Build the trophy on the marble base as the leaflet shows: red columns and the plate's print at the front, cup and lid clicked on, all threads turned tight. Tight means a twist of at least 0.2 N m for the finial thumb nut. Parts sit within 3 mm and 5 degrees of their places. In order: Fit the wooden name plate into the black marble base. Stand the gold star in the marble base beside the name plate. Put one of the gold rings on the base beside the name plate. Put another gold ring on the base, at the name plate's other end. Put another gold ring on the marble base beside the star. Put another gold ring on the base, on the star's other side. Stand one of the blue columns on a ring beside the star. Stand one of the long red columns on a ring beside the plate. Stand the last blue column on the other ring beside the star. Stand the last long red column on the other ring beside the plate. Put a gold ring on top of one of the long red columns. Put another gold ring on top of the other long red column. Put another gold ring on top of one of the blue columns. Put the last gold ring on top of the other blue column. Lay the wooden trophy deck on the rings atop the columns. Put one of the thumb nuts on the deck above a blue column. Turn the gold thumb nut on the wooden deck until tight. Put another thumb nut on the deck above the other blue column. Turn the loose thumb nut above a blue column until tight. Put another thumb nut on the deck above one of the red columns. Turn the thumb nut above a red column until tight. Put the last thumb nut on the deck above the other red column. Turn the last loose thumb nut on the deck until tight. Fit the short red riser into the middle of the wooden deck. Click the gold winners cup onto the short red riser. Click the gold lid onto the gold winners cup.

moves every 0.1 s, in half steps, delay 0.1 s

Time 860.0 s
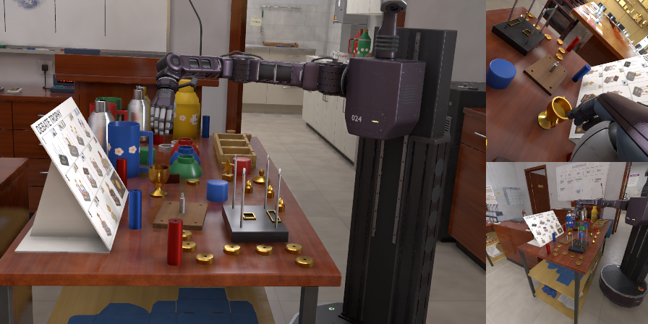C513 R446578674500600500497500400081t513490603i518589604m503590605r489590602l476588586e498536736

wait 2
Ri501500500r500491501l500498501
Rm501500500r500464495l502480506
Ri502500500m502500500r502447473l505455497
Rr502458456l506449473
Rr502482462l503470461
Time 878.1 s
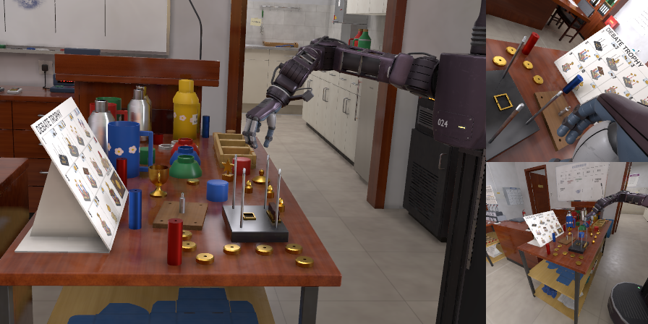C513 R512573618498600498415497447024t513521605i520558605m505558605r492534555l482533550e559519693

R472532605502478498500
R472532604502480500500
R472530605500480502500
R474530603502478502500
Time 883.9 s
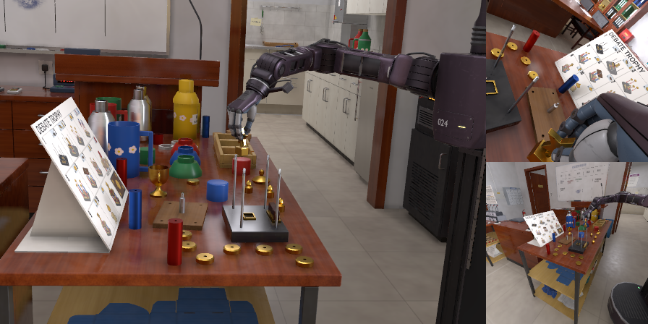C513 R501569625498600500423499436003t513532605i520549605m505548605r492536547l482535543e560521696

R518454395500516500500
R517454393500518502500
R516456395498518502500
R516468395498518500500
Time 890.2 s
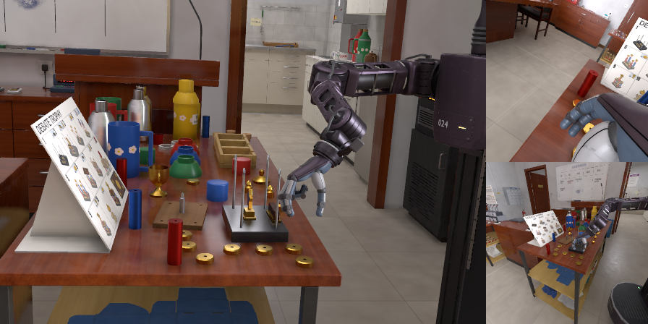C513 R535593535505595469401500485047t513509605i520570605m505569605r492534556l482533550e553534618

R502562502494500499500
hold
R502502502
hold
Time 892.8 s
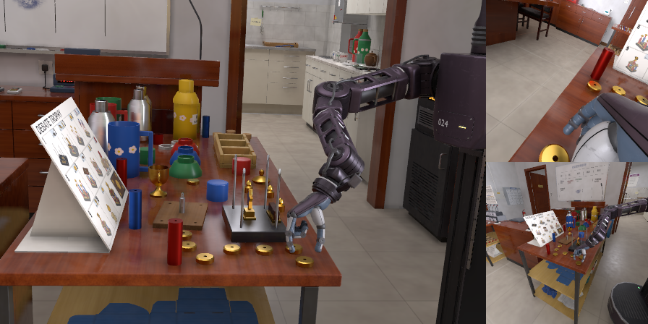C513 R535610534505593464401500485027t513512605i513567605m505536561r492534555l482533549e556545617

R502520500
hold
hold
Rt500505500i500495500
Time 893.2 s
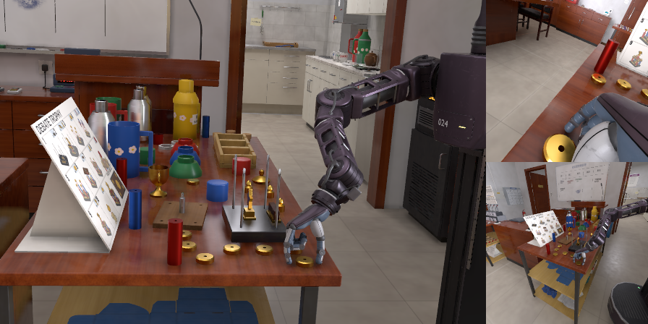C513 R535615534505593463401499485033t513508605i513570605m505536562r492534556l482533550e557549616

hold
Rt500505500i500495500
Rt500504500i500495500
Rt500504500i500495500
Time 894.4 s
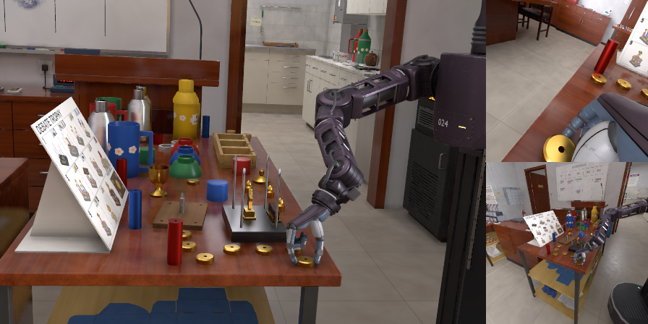C513 R535615534505593463401499485020t513515604i513558605m505537560r492534554l482533548e557549616

Rr500500498
Rm500500497r500500498l500500498
Rr500500498l500500498
hold
Rm500501498r500501498l500501499
R502494500
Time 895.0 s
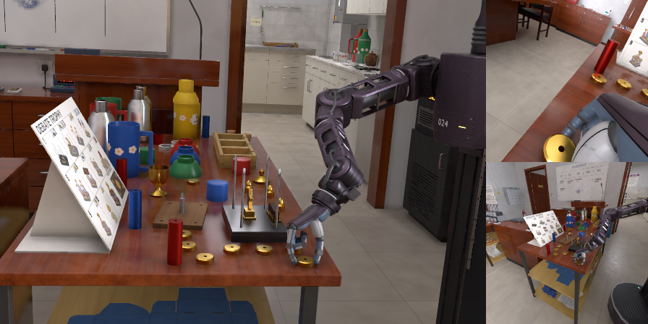C513 R535615534505593463401499485020t513515604i513559605m505537556r492534550l482533545e557549616

R502482500e495480503
R502460500
R502436500
R500416508
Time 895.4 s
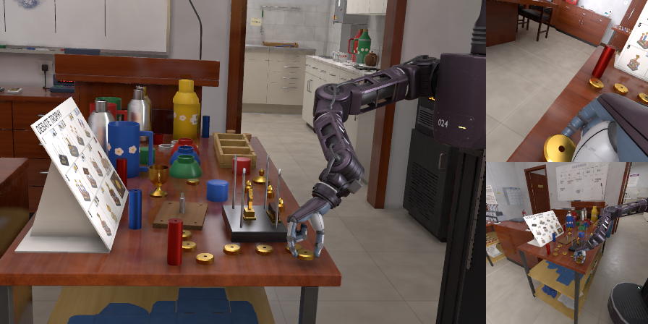C513 R535610534505593463401499485020t513515604i513559605m505538554r492534549l482534545e556546616

R496404519e477436529
R487404537t501508499i500492499r499501499l500500499e474432546
R480410555t501509499i500491498m500500499l500501499e474438562
R475420570t502511498i501489497r500501499l500501499
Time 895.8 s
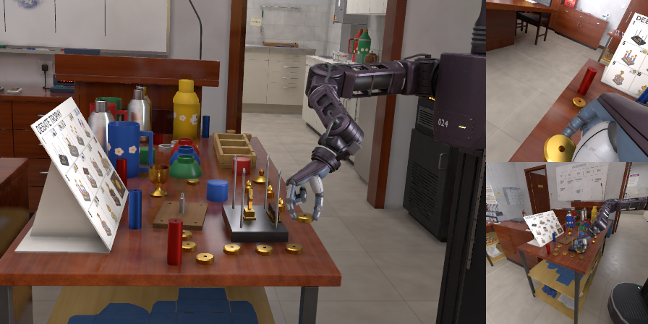C513 R533590539505593463401499485020t513515604i513559605m505538554r491535549l482534544e551534623

R472428577t502512498i502488497m500500499r500501499
R471430581t501514497i502487497l500500499
R469430582t500515497m500500499e493452589
R472446577e498462584
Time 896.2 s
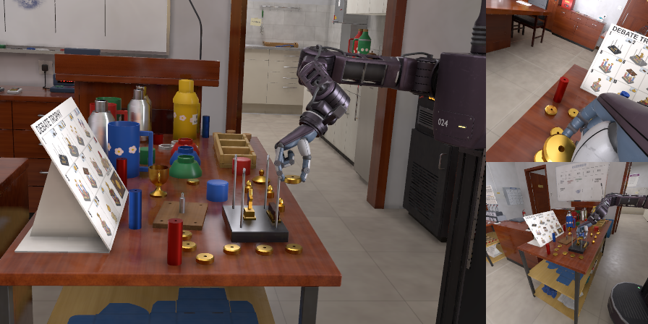C513 R527575555505593463401499485020t514516604i512559605m505538553r491536548l482535543e547524640

R475474570i502486496r500500499e501480569
R482494551e502496551
R493502524t501509499i502491498
Rt500505499i501495499
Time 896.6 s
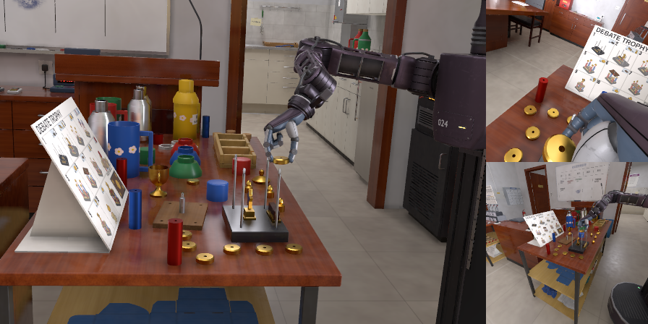C513 R522570568505593463401499485019t513516604i512558605m505538553r492536547l482535543e546519654

Rt500506499m500500501r500500501l500500501
hold
R502500500m500500502
R502510500
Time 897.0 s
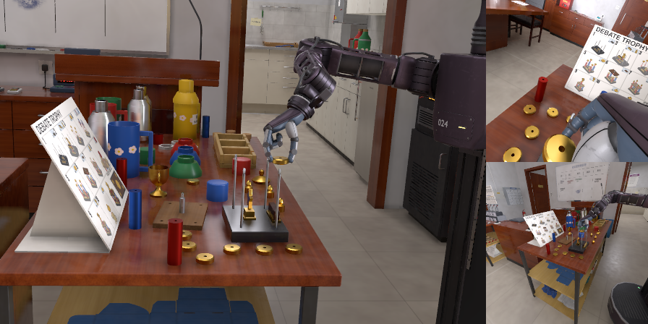C513 R522571568505593463401499485020t513515604i513559605m505538553r492536548l481535543e546519655

R502520500
R502520500
R502516500
hold
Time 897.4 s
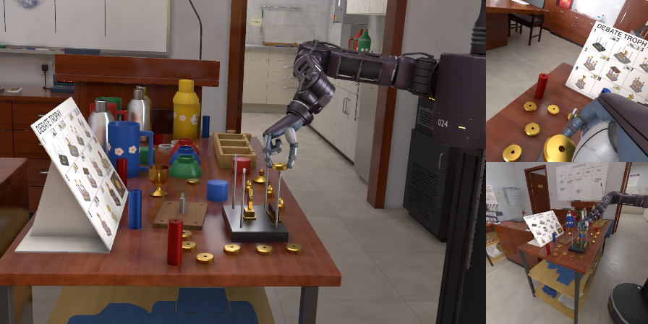C513 R521574568505593463401499485020t513515604i513559605m505538555r492536548l481535544e546521655

hold
hold
R502504500
R504510499
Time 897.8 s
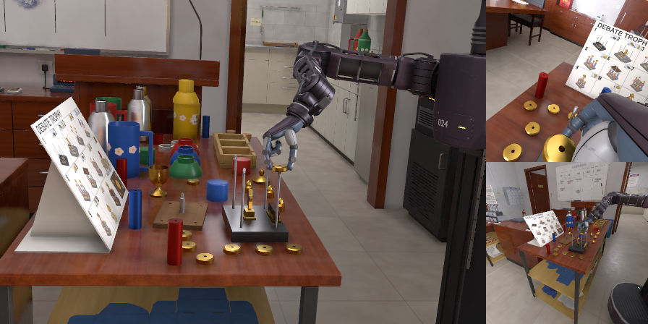C513 R521575568505593463401499485020t513515604i513559605m505538555r492536548l481535544e546522655

R504514499
R504512499
R502506500
Rt501506499r500500501
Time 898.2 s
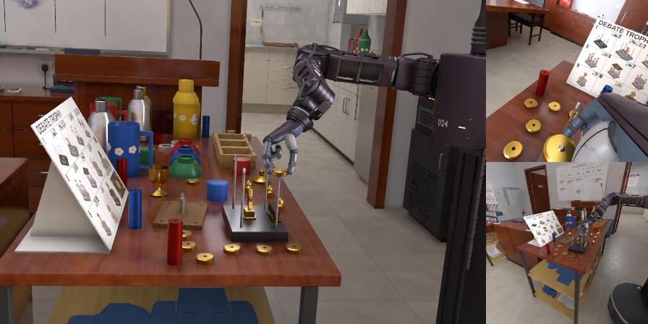C513 R522578568505593463401499485020t513515604i513559605m505538555r492536548l481535544e546523655

hold
hold
R502526500
R502554500
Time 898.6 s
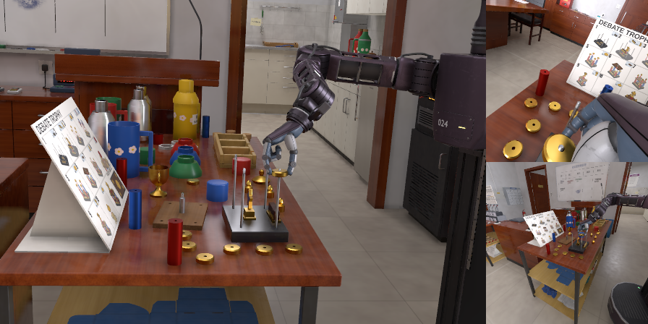C513 R522578568505593463401499485020t514515604i513559605m505538555r492536549l481535544e546524655

R502568500e498534490
R502566500500500500500
R504564499t499507499i501493499
R504566499t499506499i501494499
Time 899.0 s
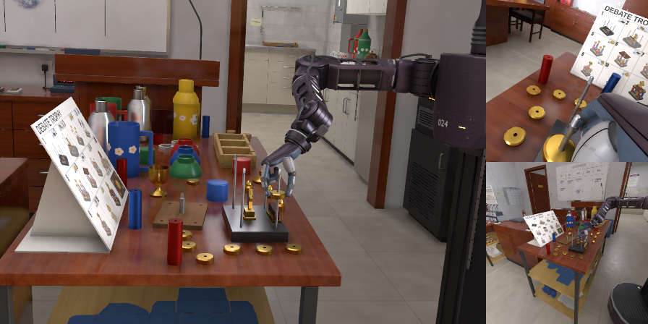C513 R522592568505593463401500485020t514515604i513559605m505538555r492536549l481535544e546530653

R502564500500500500500
R502560500
R502544500t500507499e503522493
R502530500t500505499i500495499
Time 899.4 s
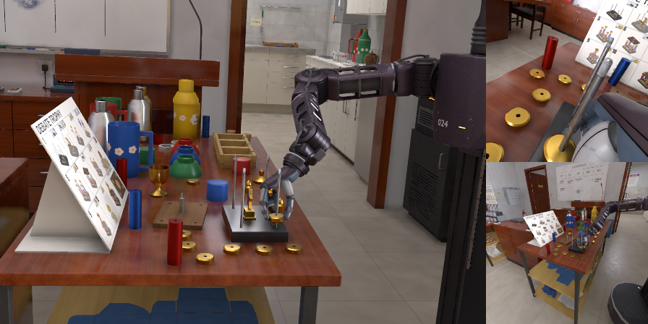C513 R522604568506593463401500485020t513515604i513559605m505538555r492536549l481535544e546540651

R502514500t500501500i500498500
Rt500499500i500501500
Rt500497500i500503500
Rt500495500i500505500
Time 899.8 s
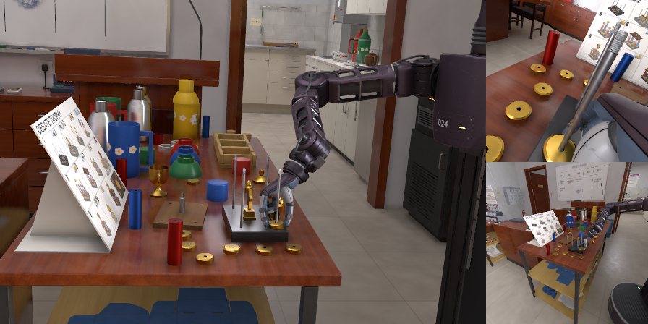C513 R522608568506593463401500485022t513514604i513560605m505538555r492536549l481535544e547541650

Rt500492500i500511500m500499503r500499502l500500501
Rt500496500i500511500m500500505r500499504l501498503
Ri500510499m500500505r500500503l500499503
Ri500502500m500500504r500500503
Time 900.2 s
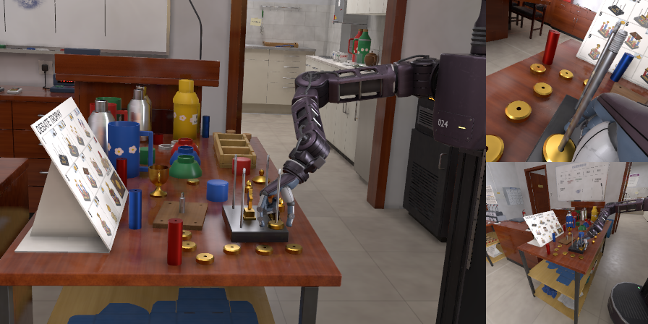C513 R522608568506593463401500485034t513508604i513571605m505537558r492535552l482534546e547541651

Ri500498500l500500501
Rm500500502l501500501
Ri500498500m500500501r500500502l501500501
Rr500499502l500500501
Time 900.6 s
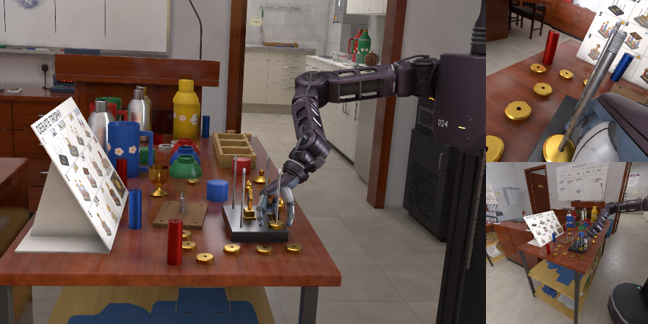C513 R522608568505593463401500485033t513508604i513571605m505537562r492535553l482534547e547541651

Rr500499502l500500501
Rr500499502l500500501
R502476500r500499503l500500501
R502430498
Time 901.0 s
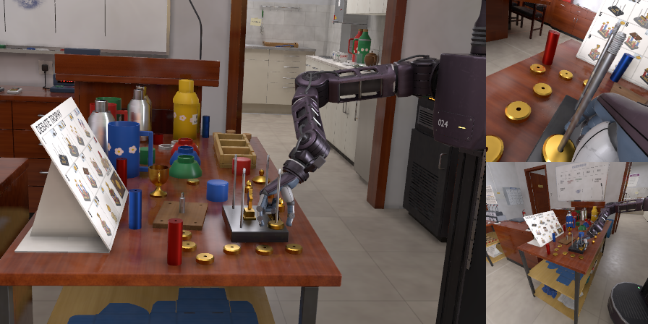C513 R522608569506593464401500485033t513508604i513571605m505537562r492534555l482534549e547541650

R502394498r500500501l501499501e494436513
R504382497r500500499e496428511
R498394482500504500500
R489412455500510500500
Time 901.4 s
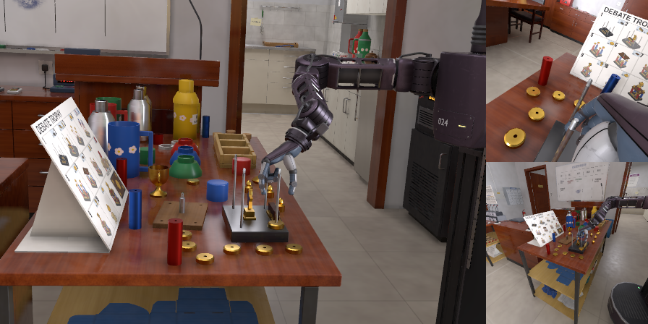C513 R521587568505593463401500485033t513508604i513571605m505537562r492533557l482533550e546530653

R482450428502516500500e503474424
R476500411502522500500e510504394
R478548419500526500500r500501499e515532393
R484586442498528500500
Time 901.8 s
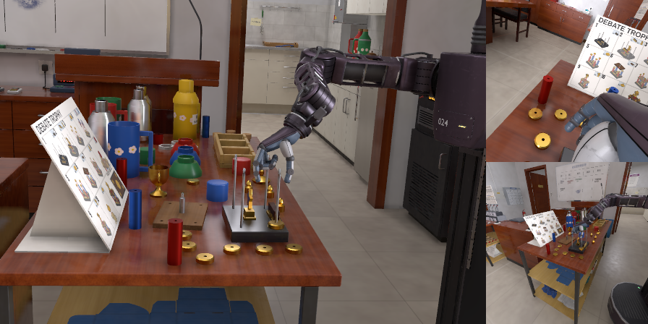C513 R517580553501593463400500498033t513508604i513570605m505537562r492533556l483533550e547525639

R494604469498528502500
R500614488500526502500e524572446
R504590497500520502500
R504548501
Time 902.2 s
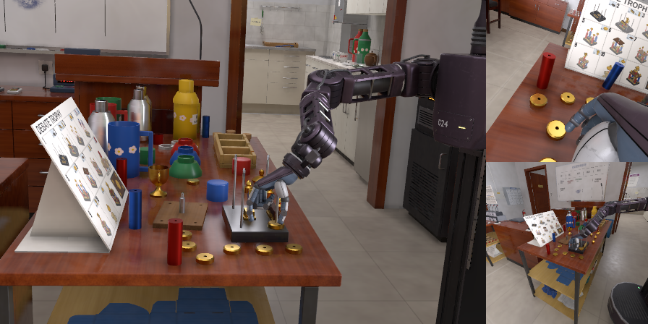C513 R515601547494593464401501517033t513508604i513570605m505537562r492534555l482533550e551538624

hold
hold
hold
R502526500
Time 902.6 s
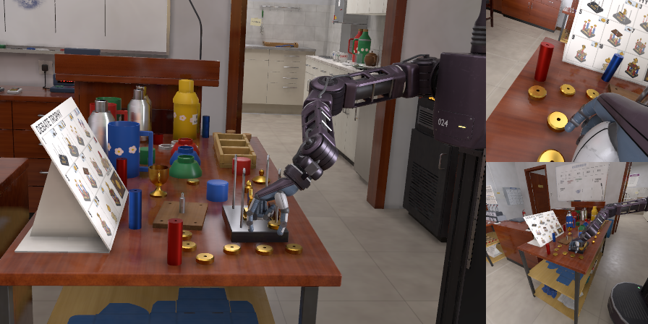C513 R515605547493593464402500520033t513508604i513570605m505537562r492534555l482533550e553542622

R502550498
R502552500
R502538500
R502520500
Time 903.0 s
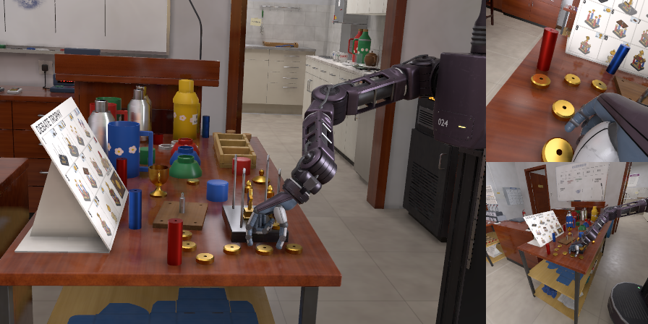C513 R515614547493593464402500519033t513508604i513570605m505537562r492534555l482533550e554547620

R502508500
R502504500
Rt500506500i500495500
hold
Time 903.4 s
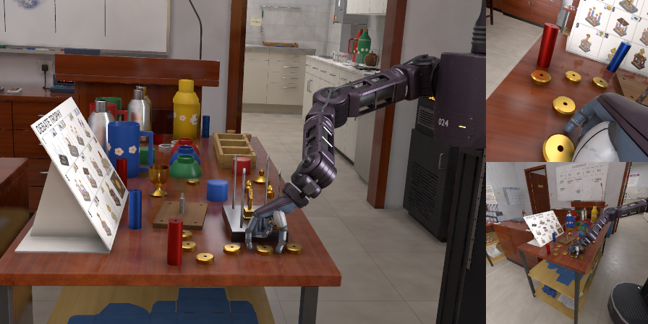C513 R515615547493593464402500520033t513508604i513570605m505537562r492534555l483533550e555549619

Ri500495500
Rt500504500i500495500
Rt500504500i500495500
Ri500495500
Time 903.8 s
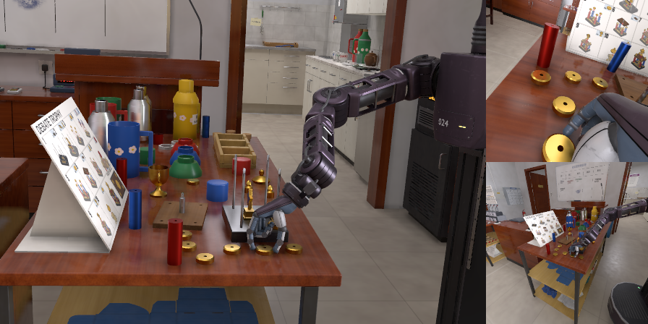C513 R515615547493593465402500519023t513515604i513563605m505537562r492534555l483533550e555549619

Rt500504500i500495500
Rt500502500i500497500
Rt500508499i501492499m500500499r500500499l500501499
Rt501514497i502487497m500500497r500500497l500500498
Rt501515497i502486496l500500498
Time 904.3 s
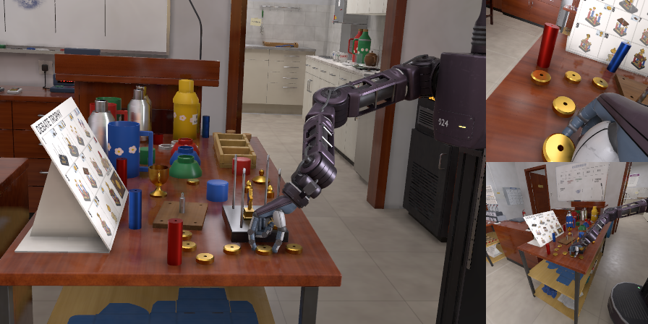C513 R515615547492593465402500519019t513517604i513560606m505537561r492534555l483533549e555549619

Rt501516497i502484496m500500497l500500498
Ri501485496m500500497r500500498l500500498
Rr500500498
Rm500500497r500500498l500500498
hold
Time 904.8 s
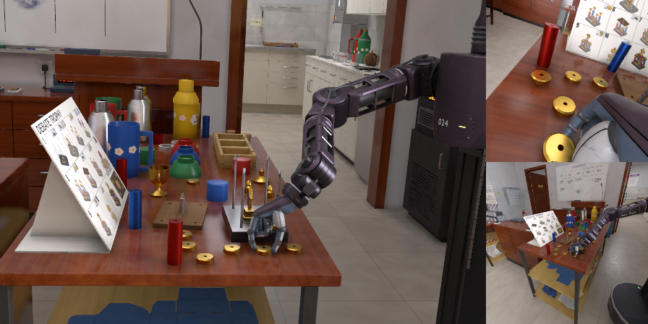C513 R515615547493593464402500519018t513517604i513560605m505537557r492534551l483533546e555549619

R504496499t501516496m500500498r500500498l500501498
R504484499m500500498r500500498
R502460500t501514497i502487497e489470506
R502434500500498500500t500509498i501492498m500501498r499501498l500501499e484454511
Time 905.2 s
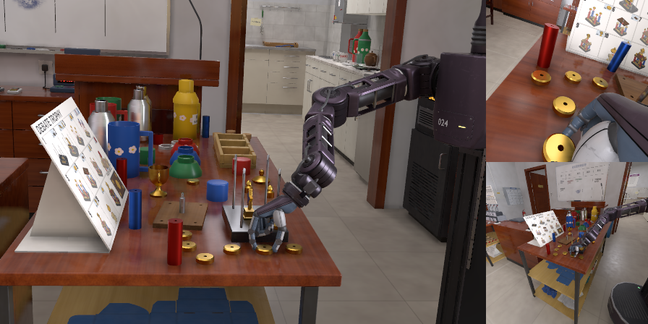C513 R515615547493593464402500519018t513517604i513560605m505537555r492534550l482534544e555548620

R500412500500496500500t500507499i501493499m500501500r499501499e482444520
R502394500500494500500t500508499i501492499r500501500e482436522
R502388502500494500500t501510498i501490498r500501500e485434525
R502386502500494500500t501511498i501488498e488434523
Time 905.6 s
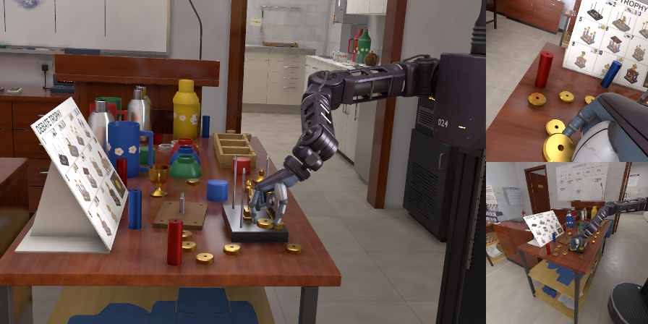C513 R515597547493593464401500517020t513517604i513561605m505538553r492535548l482535543e551537624

R501392516500494500500t501513497i501487497m500500499r500501499e490434531
R504404540500492500500t501514497i502486497
R506428570500492500500t501516497i502484496
R505458595500494500500
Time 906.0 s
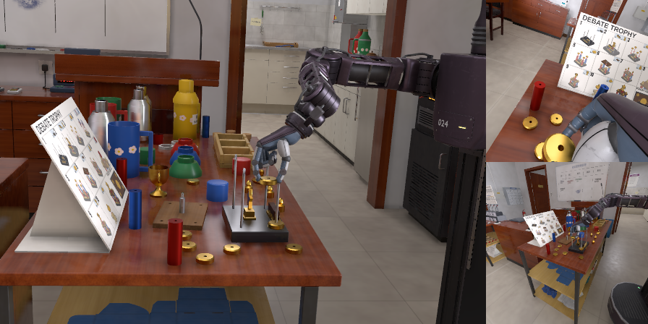C513 R515575551495593463401499512019t513518604i512560605m505538553r492536547l482535543e548523632

R505486609500494500500
R506498611502494498500e500490614
R507502615502494498500
R509504615500494500500
